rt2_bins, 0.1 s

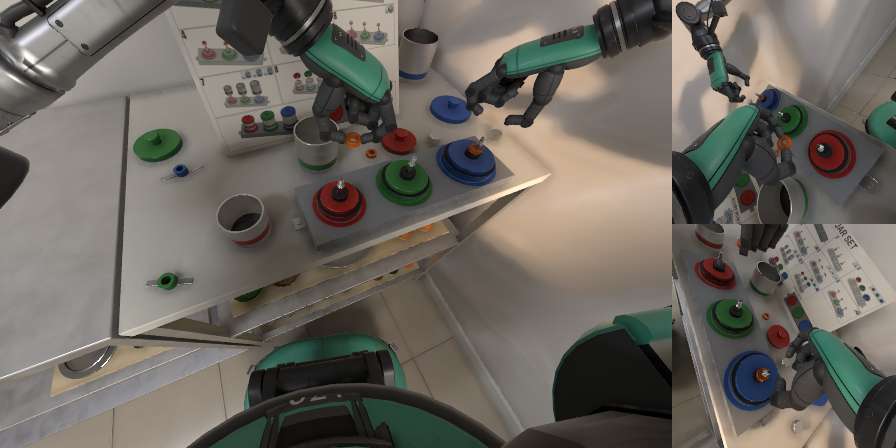R 489 -333 111, 0 0 -100, 58 81 0, 22, tips 17 21 107, 17 73 108, 6 43 74, -10 41 66, -21 40 59. L 441 -80 124, 2 -2 -100, 13 99 -1, 9, tips 18 -30 106, 18 -63 108, 6 -44 64, -10 -41 57, -22 -41 52. Base. Camera 182 -11 351, 48 -10 -87, -14 -99 4

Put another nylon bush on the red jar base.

0 128 128 128 128 128 128 198 128 128 128 128 128 128 128 128 128 128 128 128 128 128 128 122 131 123 128 127 121 255 128 128 128 128 128 128 128 128 128 128 127 127 128 128 128 128 128 128
